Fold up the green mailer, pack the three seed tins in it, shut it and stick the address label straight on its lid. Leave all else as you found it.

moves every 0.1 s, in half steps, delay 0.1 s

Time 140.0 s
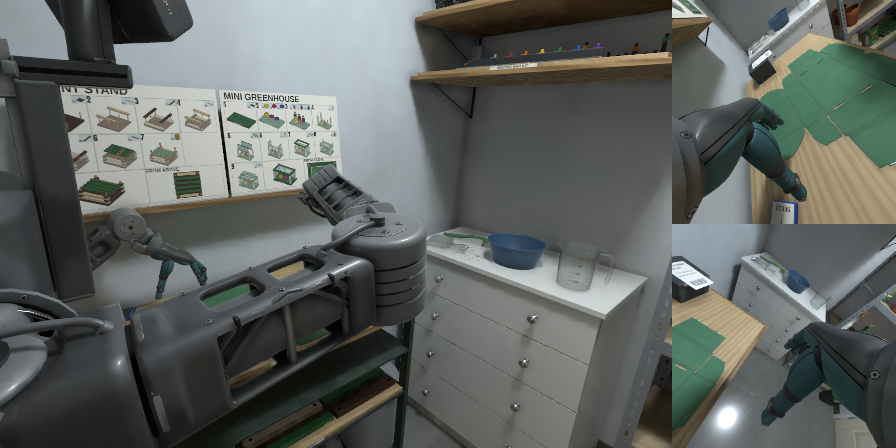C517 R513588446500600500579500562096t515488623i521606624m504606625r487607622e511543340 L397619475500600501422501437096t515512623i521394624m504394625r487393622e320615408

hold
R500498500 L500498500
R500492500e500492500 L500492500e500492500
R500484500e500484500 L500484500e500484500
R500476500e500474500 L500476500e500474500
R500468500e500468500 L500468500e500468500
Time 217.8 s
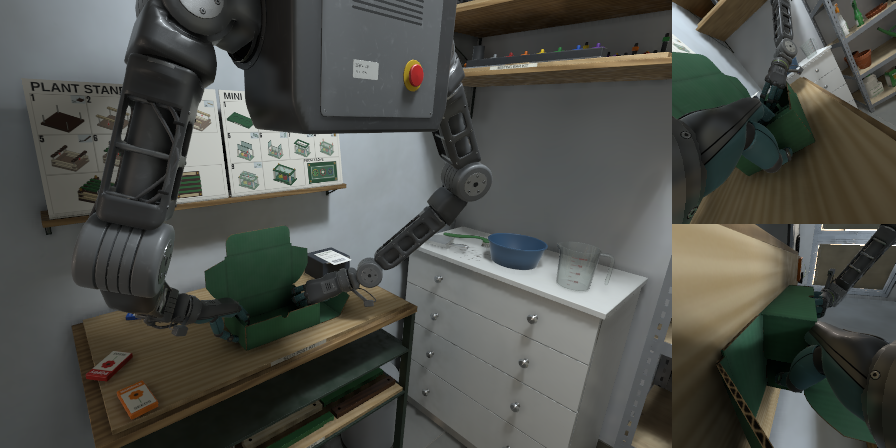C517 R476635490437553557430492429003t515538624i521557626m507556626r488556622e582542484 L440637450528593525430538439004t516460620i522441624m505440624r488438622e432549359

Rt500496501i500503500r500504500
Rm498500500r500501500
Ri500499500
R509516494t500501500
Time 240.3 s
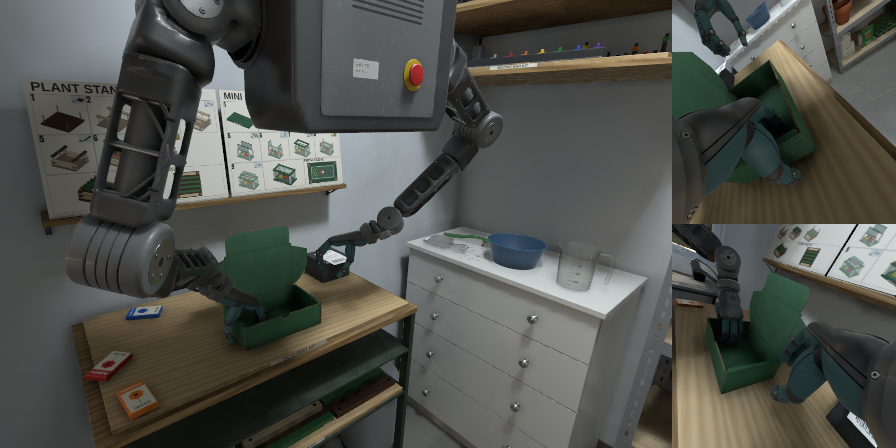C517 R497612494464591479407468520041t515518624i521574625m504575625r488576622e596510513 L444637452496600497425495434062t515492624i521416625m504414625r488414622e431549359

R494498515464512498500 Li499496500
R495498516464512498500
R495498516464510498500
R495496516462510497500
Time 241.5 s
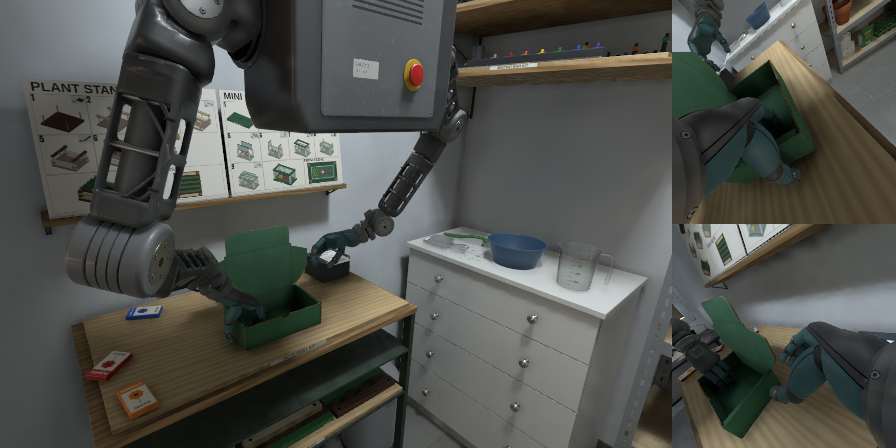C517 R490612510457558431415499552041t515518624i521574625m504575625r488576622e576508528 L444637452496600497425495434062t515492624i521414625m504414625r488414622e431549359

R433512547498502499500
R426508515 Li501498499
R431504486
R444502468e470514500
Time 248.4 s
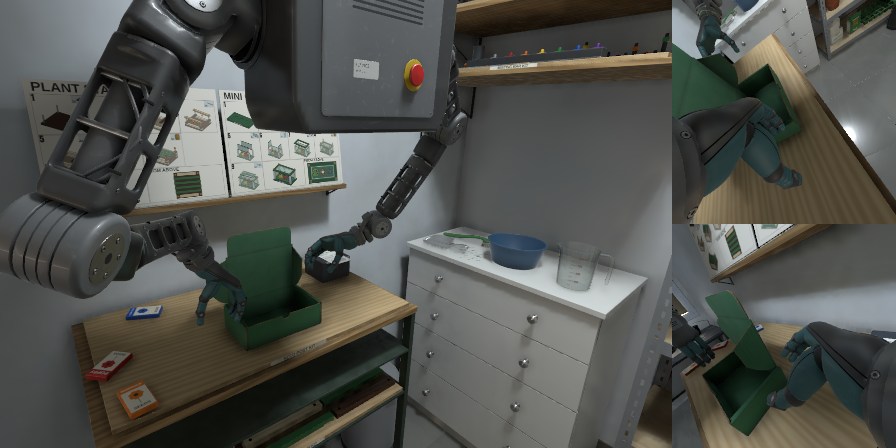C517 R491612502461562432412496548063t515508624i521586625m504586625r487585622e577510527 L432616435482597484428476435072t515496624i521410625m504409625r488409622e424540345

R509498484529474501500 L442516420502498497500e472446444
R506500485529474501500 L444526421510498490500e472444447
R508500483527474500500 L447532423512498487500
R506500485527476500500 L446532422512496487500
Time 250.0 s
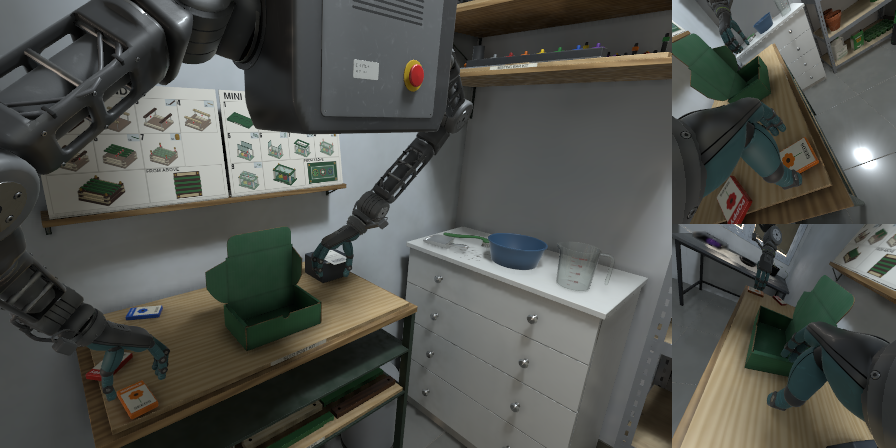C517 R499613491491599488407487466063t515508624i521586625m504586625r487585622e580501530 L405629397500600500429500430072t515496624i521410625m504409625r488409622e416520325

R509500482527474500500
R509502482527474500500
R506502485526478502500
R508502486522482501500
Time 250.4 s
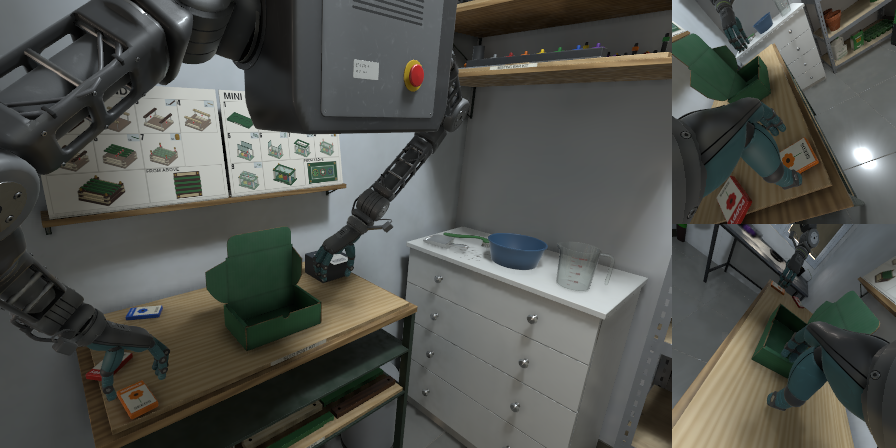C517 R501613488491599506415496447063t515508624i521586625m504586625r487585622e578500531 L405629397500600500429500430072t515496624i521410625m504409625r488409622e416520325

R507500490514488501500
hold
hold
hold
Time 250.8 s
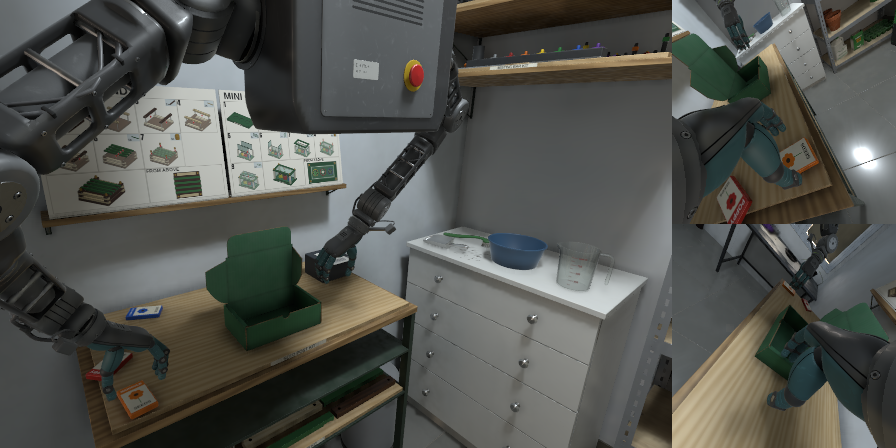C517 R502613487489598514419500441063t515508624i521586625m504586625r487585622e578501531 L405629397500600500429500430072t515496624i521410625m504409625r488409622e416520325

hold
hold
hold
L498500503
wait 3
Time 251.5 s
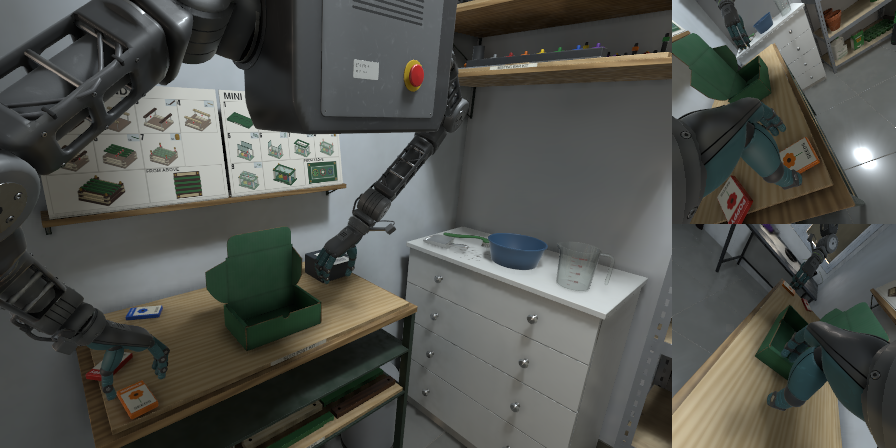C517 R502613487490598514419500441063t515508624i521586625m504586625r487585622e578501531 L405629398500600500429500430072t515496624i521410625m504409625r488409622e415520325

L500520500500502500500
L500538500
R500500500 L502546501
L500540500
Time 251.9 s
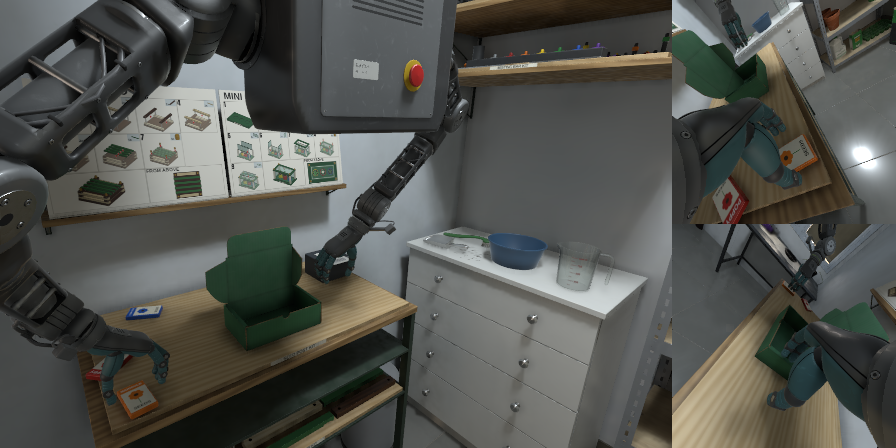C517 R502613487490598514419500441063t515508624i521586625m504586625r487585622e578501531 L405633398500600500428500430072t515496624i521410625m504409625r488409622e416523327

L500524500
hold
hold
Lt500493500i500506500m500506500r500506500
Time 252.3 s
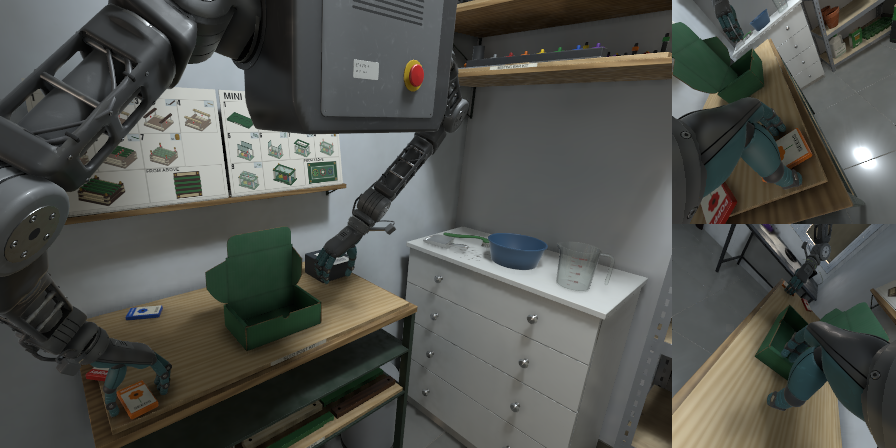C517 R502613486490598514419500441063t515508624i521586625m504586625r487585622e578501531 L405638398500600500428500430072t515496624i521410625m504410625r488409622e418527330

Lt500487500i500512500m500512500r500512500
Li500512500m500512500r500512500
Lt500489500i500512500m500512500r500512500
L500502500t500490500i500511500m500512500r500511500
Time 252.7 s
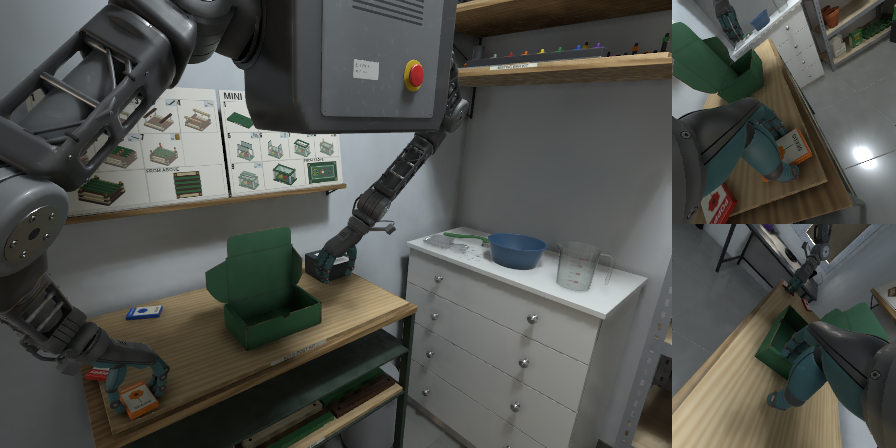C517 R502613487490598514419500441063t515508624i521586625m504586625r487585622e578501531 L405638398500600500428500430050t515485624i521421625m504421625r488421622e418527330

Lt500502500i501500500m500499500r500505500
Lt500491498i500504499m500499499r500501500
Lt501479496i500508498m500501499r500502499
Lt501473494i500513497m500506498r500504499
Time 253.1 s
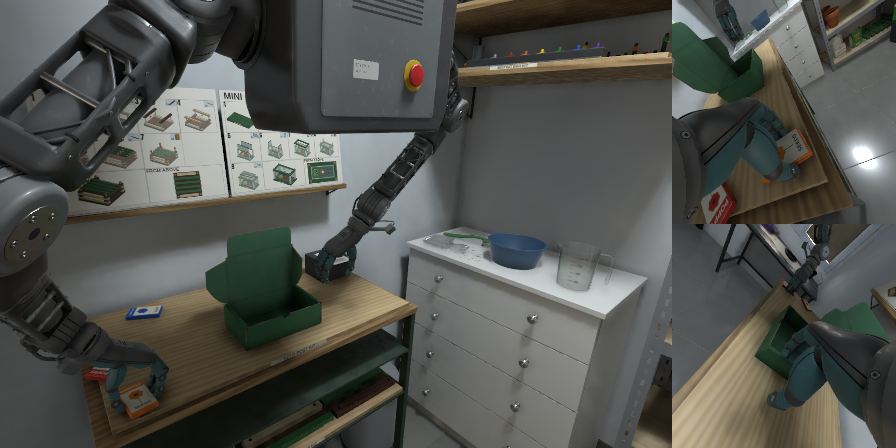C517 R502613487490598514419500441063t515508624i521586625m504586625r487585622e578501531 L405638398500600500428500430047t516485624i521423625m504423625r487424622e418527330

Lt501476495i500514498r500504499
Lt500475494i500517497m500509498
hold
Lm500508499
L500496500
L500470500
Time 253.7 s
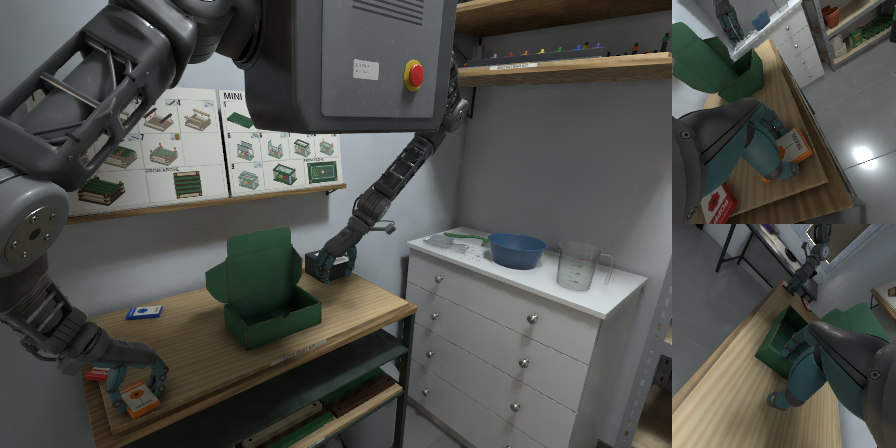C517 R502613487490598514419500441063t515508624i521586625m504586625r487585622e578501531 L405638398500600500429500430044t516483624i521423625m504424625r487425622e418527330

L502444504499498502500
L511438518494488501500
L526448539490476503500
L536462552489470504500
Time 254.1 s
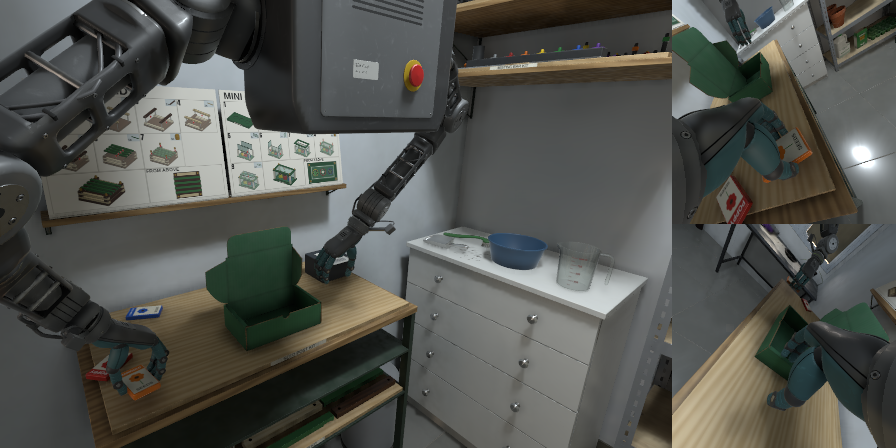C517 R502613486490598514419500441063t515508624i521586625m504586625r487585622e578501531 L406627400499600497433497426044t516483624i521424625m504424625r487425622e416521326

L540474557488466506500
L539480559488464506500
L540480560488466506500
L539478559486466505500
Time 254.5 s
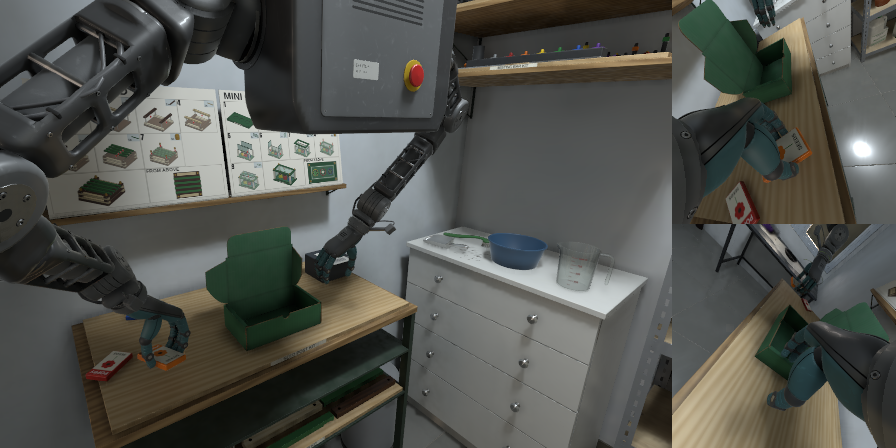C517 R502613487490598514419500441063t515508624i521586625m504586625r487585622e578501531 L414622412497599488453488413044t516483624i521424625m504424625r487425622e418521325

L539480559486464505500
L536480559488464506500e577556530
L538480560488466506500
L538482560490464507500
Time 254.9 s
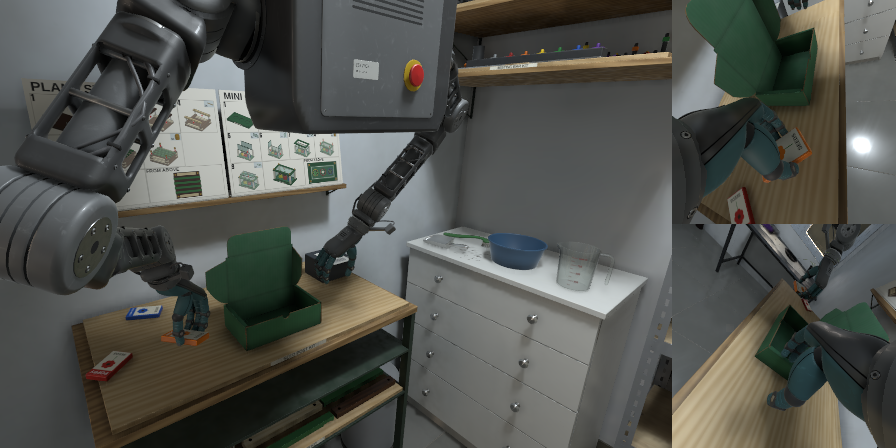C517 R502613486490598514419500441063t515508624i521586625m504586625r487585622e578501531 L423617424498597478477478405044t516483624i521424625m504424625r487425622e431531329

L540484560492464507500t499474494i499515497r501504499
L546488559498464503500
L549492561504464505500
L550498560509464504500
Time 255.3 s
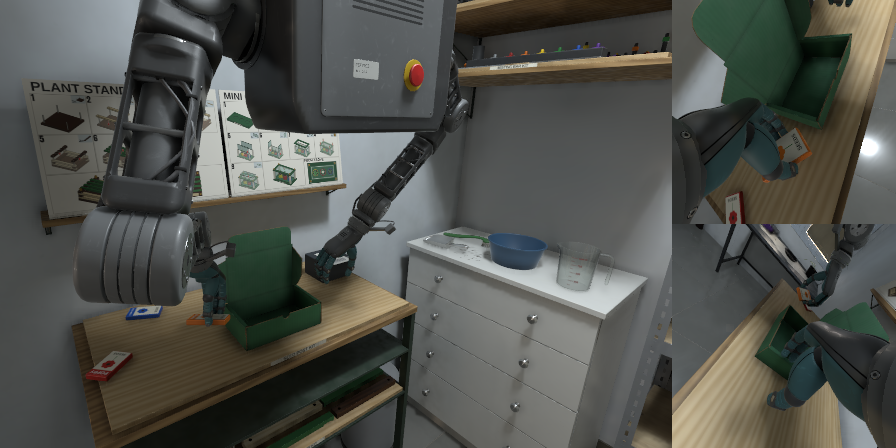C517 R502613487490598514419500441063t515508624i521586625m504586625r487585622e578501531 L432614436501596473504473404044t515483624i521424625m504424625r488424622e447541339

L553502557512466504500e574510535
L551504555514466505500e551506528
L551504555514466505500e535506526
L553504557515466504500e530508527
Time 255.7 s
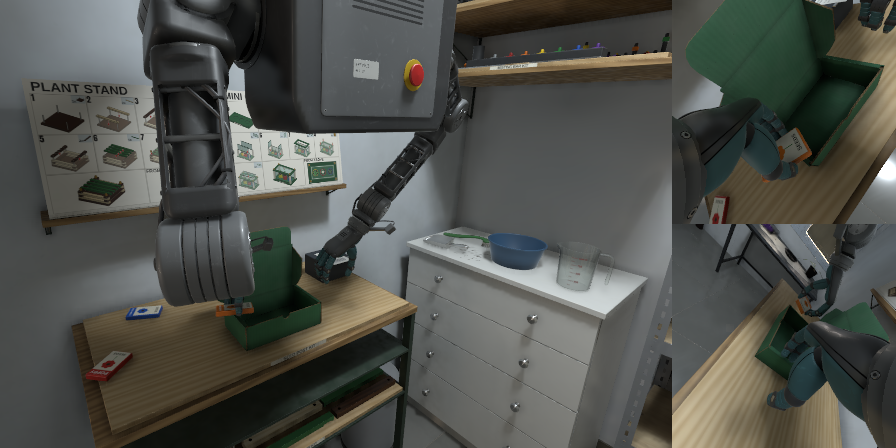C517 R502613487490598514419500441063t515508624i521586625m504586625r487585622e578501531 L443615449504598482530482406044t515483624i520424625m504424625r488424622e463544346

L551508555515466504500e527508530
L545524551514470505500e518510533
L538542546514476505500e503512537
L528558536511484506500e484516535
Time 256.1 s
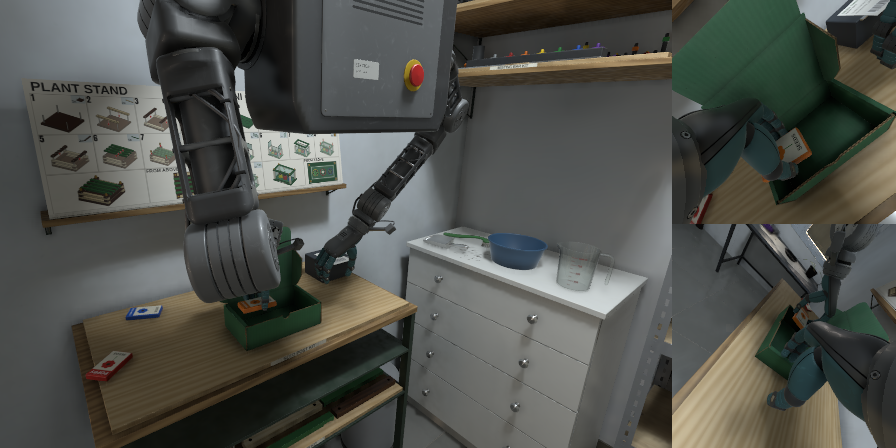C517 R502613487490598514419500441063t515508624i521586625m504586625r487585622e578501531 L453619460504600493551492414044t515483624i520424625m504424625r488424622e468546353

L520566527509488504500e472518534
L511562518506492505500e469518532
L509552512505496504500e470514527
L505542506e469512522
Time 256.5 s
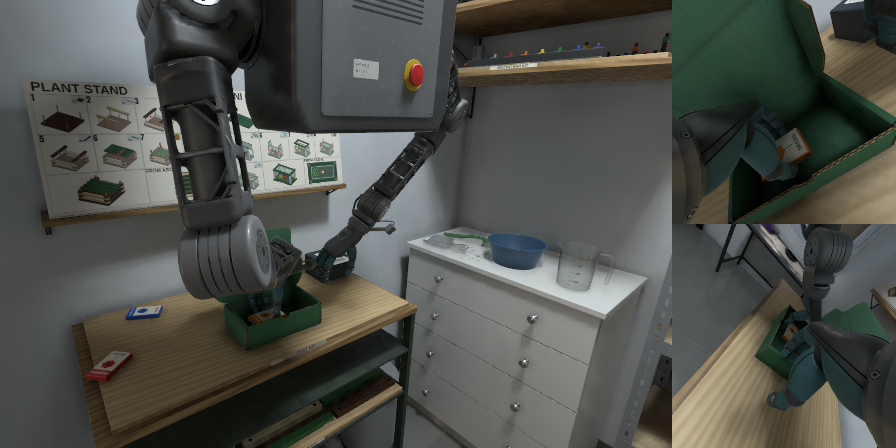C517 R502613487490598514419500441063t515508624i521586625m504586625r487585622e578501531 L457632466500600499558499419044t515483624i520424625m504424625r488424622e464549360

L502532501t500480496i500511498m500506498r500503500e468510516
L498518499t500493500i500504500m500502500r500501500e478506509
Lt500501500i500499500m500499500r500499500e490502503
Lt500503500i500497500m500497500r500497500
